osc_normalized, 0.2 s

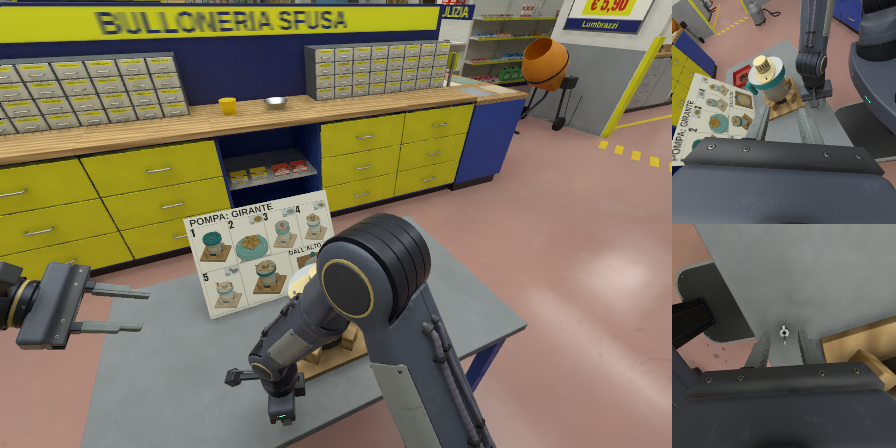R 352 12 33, 0 0 -100, 99 -11 0, 40. L 423 211 348, 8 -86 -51, -91 15 -40, 40. Camera 57 -21 740, 78 -21 -60, -26 -97 0

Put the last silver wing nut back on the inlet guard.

[0.004, -0.001, -0.082, 0.000, 0.000, 0.000, 0.51, 0.000, 0.000, 0.000, 0.000, 0.000, 0.000, 0.27]
